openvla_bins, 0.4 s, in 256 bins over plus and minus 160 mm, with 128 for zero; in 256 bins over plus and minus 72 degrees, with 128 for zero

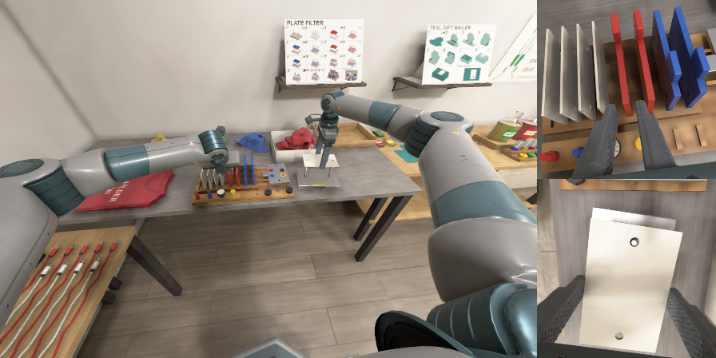R 243 -93 839, 0 75 66, 3 -66 75, 99. L -174 -31 753, -6 24 97, 99 -6 8, 23. Base. Head -18 41. Camera 612, 0 -75 -66

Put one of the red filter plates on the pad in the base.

130 139 138 128 127 128 177 126 136 158 128 129 127 46 128 128 128 128 128
